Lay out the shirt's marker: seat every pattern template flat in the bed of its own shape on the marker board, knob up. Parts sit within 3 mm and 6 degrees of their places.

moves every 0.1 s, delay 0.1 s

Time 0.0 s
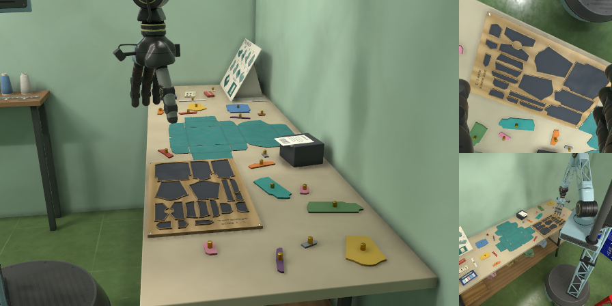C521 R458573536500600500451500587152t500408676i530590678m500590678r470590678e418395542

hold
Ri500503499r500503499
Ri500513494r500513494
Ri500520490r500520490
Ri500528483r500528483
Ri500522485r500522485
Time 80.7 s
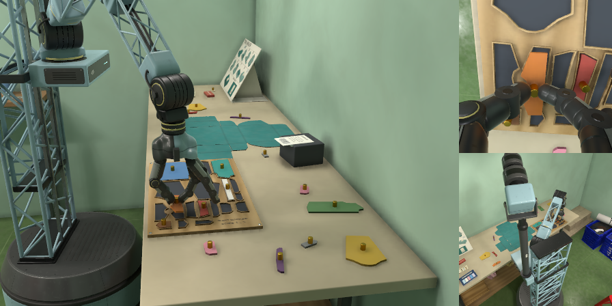C521 R469630523502600500598498518007t500483675i530595676m500513677r470598676e409486589

R500500501501502496500
R500504502
R500508500
R499510500
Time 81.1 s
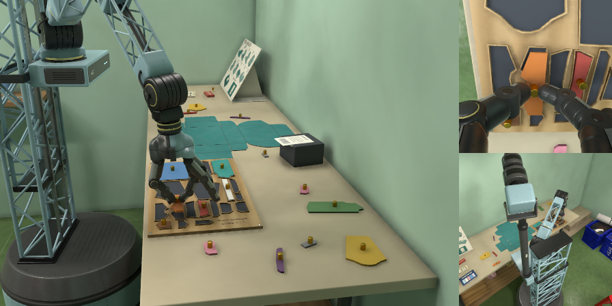C521 R469631523506600501599494516007t500483675i530595676m500513677r470598676e407486588

R500509500
R500506500
R500504500
R500503500
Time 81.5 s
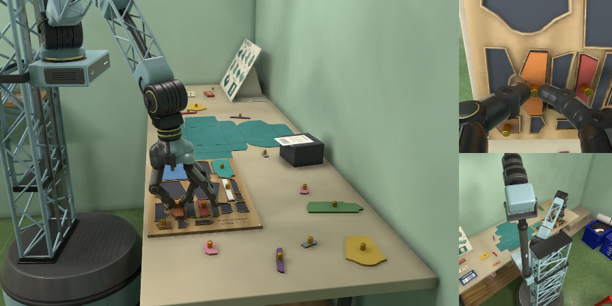C521 R470634523506600501599494516007t500483675i530595676m500513677r470598676e407488587

R500503501
hold
hold
hold
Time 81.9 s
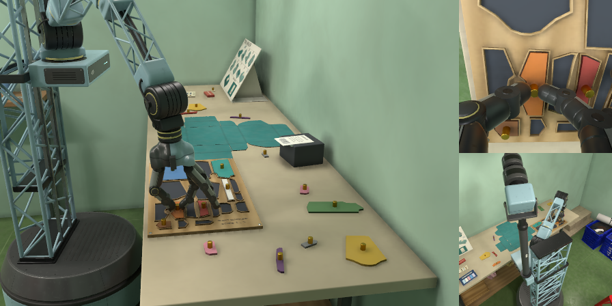C521 R470635523506600501599494516007t500483675i530595676m500513677r470598676e408489587

R499499500t500507497m500491497
Rt500502499m500497499
R500499500t500499500m500501500
hold
R500498500t500499500
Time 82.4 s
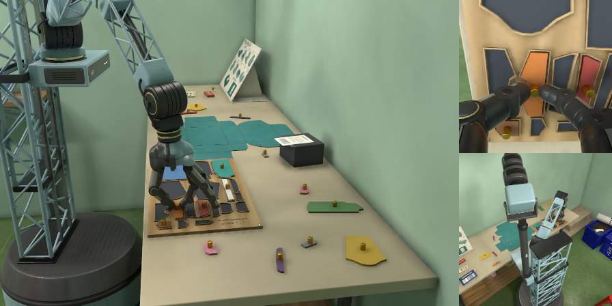C521 R469635523506600501599494516009t500482675i530595676m500514678r470598676e408489587

R500497500t500499500m500500499
R500495500t500497500m500503500
R500494502t500492500i500510495m500509500r500509495
R498490508t500491500i500517491m500511500r500515491
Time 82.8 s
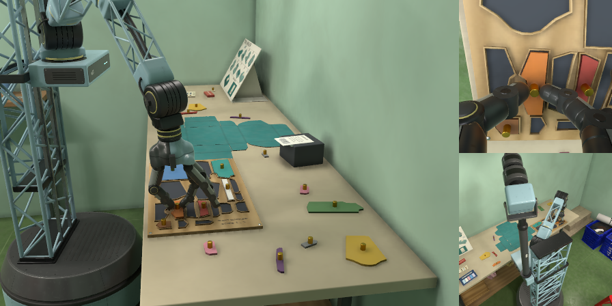C521 R470634523506600501599494516013t500480676i530596676m500516678r470598675e407488587

R497487516500499500500t500493500i500517490m500508500r500519487
R495487530500498500500t500497500i500516489r500517488
R492490545500497500500i500513490r500512490
R489493559500496501500i500510492r500508494
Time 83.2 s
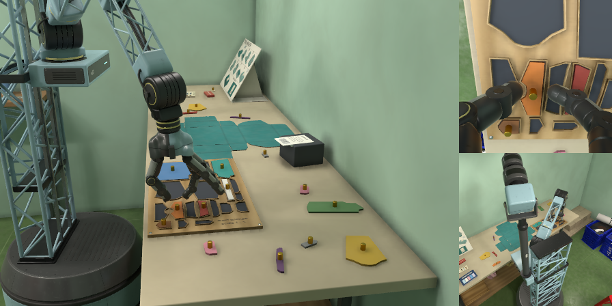C521 R468630530506600501598493517029t500472676i530613666m500525678r470616664e406481591

R488496567500495501500i500506495
R488499570500495501500i500503497
R487499570501495501500r500501499
R487499570501495501500i500501499
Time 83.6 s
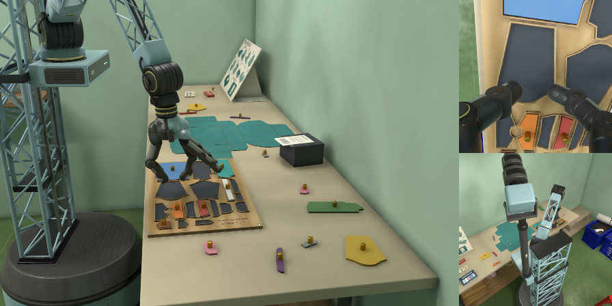C521 R463628555506600500597494523030t500472676i530623658m500525678r470624657e406467602

R487500570501495501500
R487500570501495501500
R488500570501495501500
R488500570500495501500
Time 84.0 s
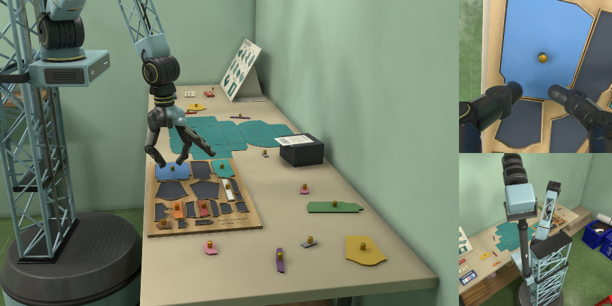C521 R458628584505600501595495530030t500472676i530624657m500525678r470625657e408457614

R488500570500495501500
R487500571501494501500
R487500570501494501500
R488500570500495501500
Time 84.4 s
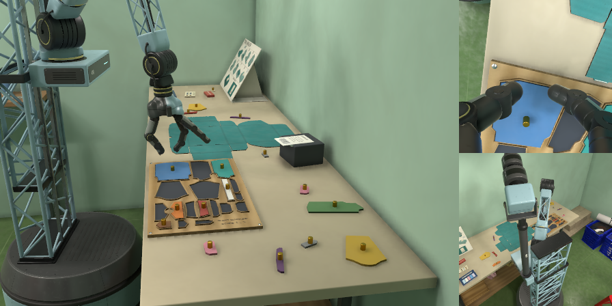C521 R451628617504600501592496538030t500472676i530624657m500525678r470625657e415449633

R488500570500495501500
R487500569500495501500
R487500566501495501500
R489500561501496501500
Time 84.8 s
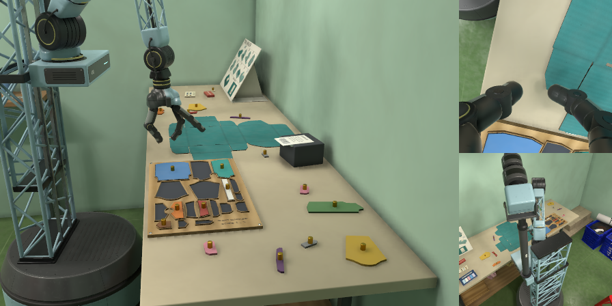C521 R447628641504600501590496544030t500472676i530624657m500525678r470625657e420446647

R491500555500496501500
R491499551500496501500
R491500550501496501500
R492500549501496500500
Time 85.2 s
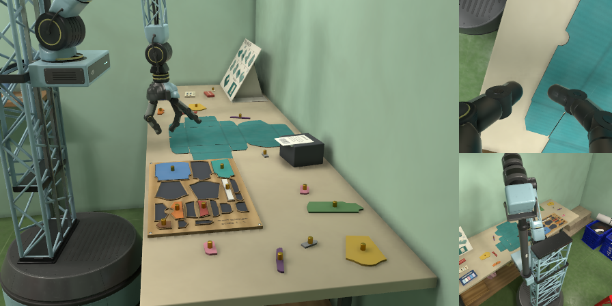C521 R442628667502600501587498550030t500472676i530624657m500525678r470625657e425444670

R492500550500496500500
R493500552500496501500
R493500553500496501500
R493500552500496500500
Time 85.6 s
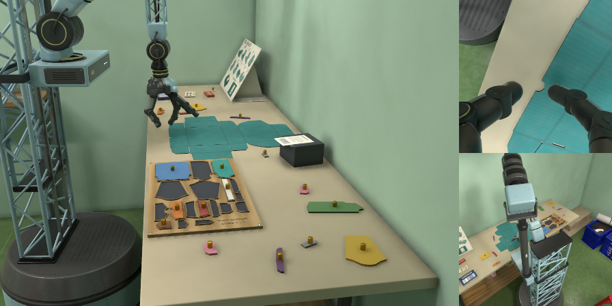C521 R439628685502600501584498554030t500472676i530624657m500525678r470625657e426444684

R491500552501496500500
R490500552501496500500
R489500552500496501500
R488500553500496501500
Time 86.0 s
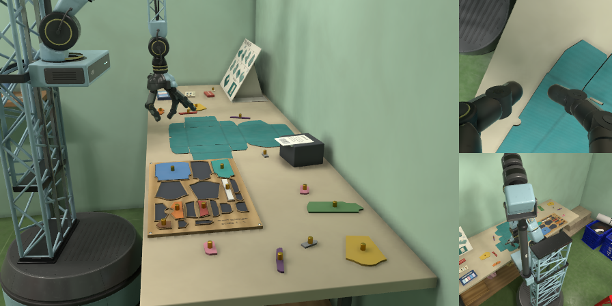C521 R434628709502600501581498559030t500472676i530624657m500525678r470625657e422444708

R487500555500496500500
R488500555501496500500
R489499558501496500500e482502537
R489500562500496501500e482503536
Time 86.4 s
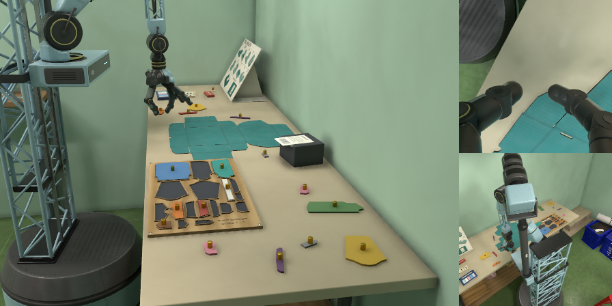C521 R430628729501600500578499563030t500472676i530624657m500525678r470625657e417444722

R487501569500495501500
R487502571500494500500
R488504562500495500500
R491505547500497500500
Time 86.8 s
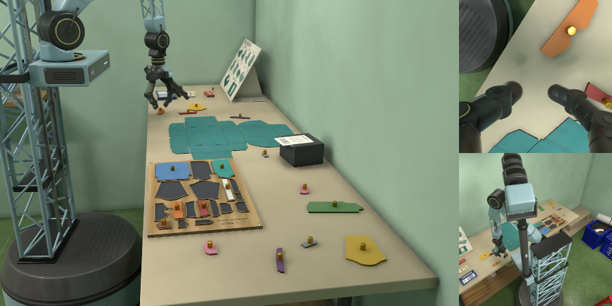C521 R424629758500600500573500568030t500472676i530624657m500525678r470625657e406447742

R493506536501498500500
R496505522501498500500
R499504511
R500502504
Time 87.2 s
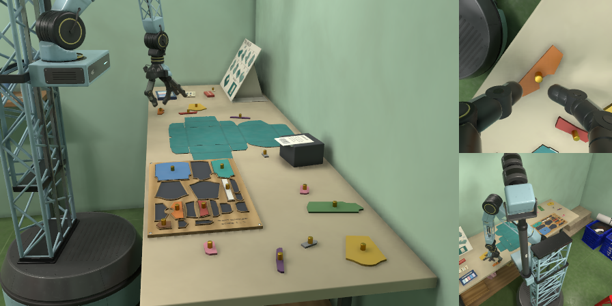C521 R421631771500600499571500571030t500472676i530624657m500525678r470625657e403450749

hold
hold
hold
R499505499t500503500m500498500
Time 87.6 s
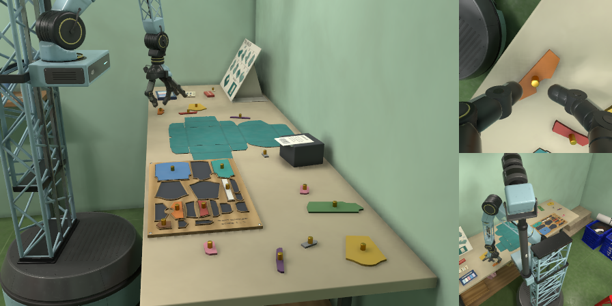C521 R421631772500600500571500571030t500472676i530624657m500525678r470625657e404450749

R499511499t500505500m500496500
R499513499
R500511500t500504500m500496500
R500508500t500504500m500496500
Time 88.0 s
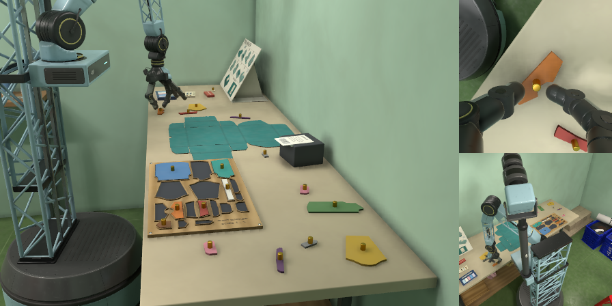C521 R421636772500600500571500571022t500476676i530624657m500522678r470625657e406454752

R500505500t500504500m500496500
R500502500t500504500m500496500
Rt500504500m500496500
R500500499t500504500m500496500
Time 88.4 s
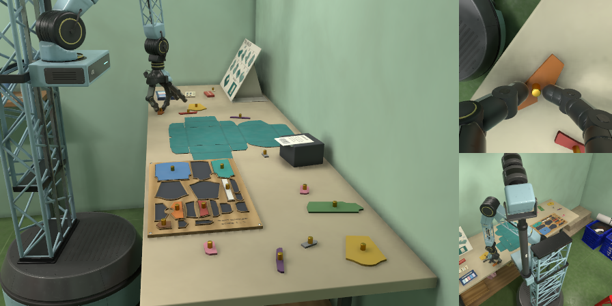C521 R421637772500600500571500571015t500480676i530624657m500518678r470625657e406455753

Rt500500501m500499500
Rt500503499i500498502m500495498r500498502
Rt500504498i500495504m500493497r500493506
Rt500506498i500493506m500492497
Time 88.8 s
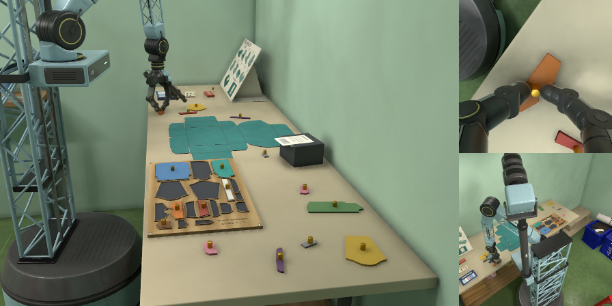C521 R421637772500600500571500571010t500482676i530624658m500515677r470624658e407455753

Rt500504499i500492506m500495499r500492506
R500499500i500492506r500492506
R500497500i500492506r500492506
R500493499i500493505m500494498r500492505
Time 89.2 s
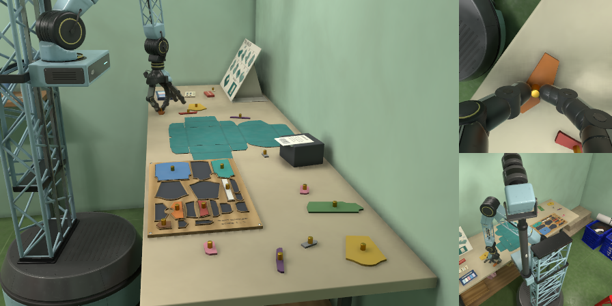C521 R421637772500600500571500571008t500483676i530616664m500514678r470615664e407455753

R500488495t500504498i500492505r500493505
R501485489i500492505r500494503
R503483478r500495503
R505483465
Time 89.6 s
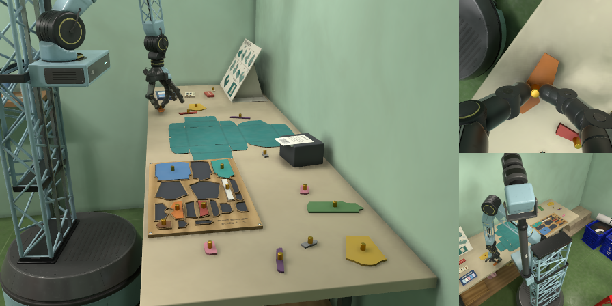C521 R421633770500600500571500571008t500483676i530606670m500514678r470607670e405451749

R508486450
R508491440t500505499i500499501m500494498r500498501
R509496435t500506498i500497502m500492497r500496502
R509498435t500507498i500495502m500490497r500495502
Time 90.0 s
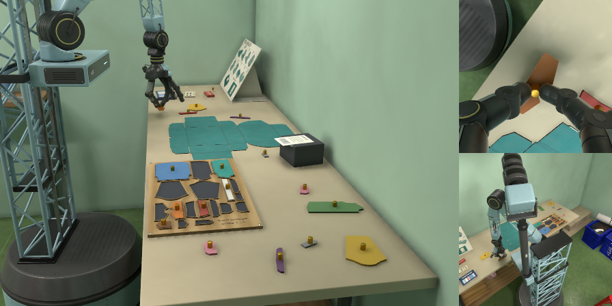C521 R424628751500600500571499571008t500483675i530603672m500514678r470603672e409445735

R511500438499499501500t500507497i500496502m500489496r500494503
R513500440t500509497i500496502m500487495
R516500444i500496502m500487494r500497502
R518500447t500510496m500486494r500498501
